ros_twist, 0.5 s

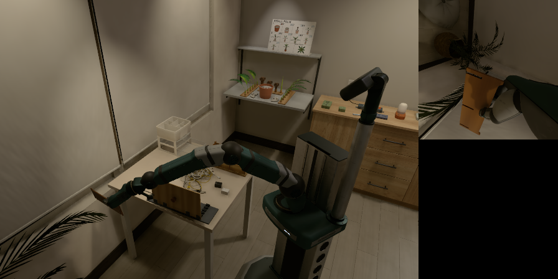R 803 -354 284, 38 -81 -45, 88 47 -10, 0, tips 15 39 124, 16 53 126, 7 45 63. Base. Camera 864 697 1151, -41 -76 -51, -88 48 0

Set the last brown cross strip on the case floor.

twist: {linear: {x: -0.197, y: -0.040, z: 0.001}, angular: {x: 0.00, y: -0.03, z: -0.16}}
gripper: {position: 0.000}
thumb: {thumb_x: 0.000, thumb_y: 0.000, thumb_z: 0.000}
index: {index_x: 0.000, index_y: 0.000, index_z: 0.000}
middle: {middle_x: 0.000, middle_y: 0.000, middle_z: 0.000}
cmd_vel: {linear: {x: 0.000, y: 0.000}, angular: {z: 0.000}}
